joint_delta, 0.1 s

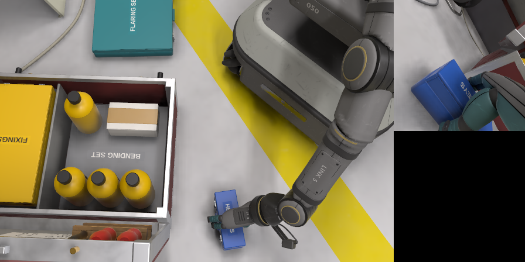R joints -35 112 -21 39 -43 38 113, 527 87 27, -4 -21 -98, 80 -60 10, 52, tips 13 6 105, 18 73 106, 4 68 105. Torso joints 51. Camera 697 149 1047, -26 -25 -93, -69 73 0

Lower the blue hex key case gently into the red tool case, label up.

R500500500500500500500501t500499500i500502500m500498500
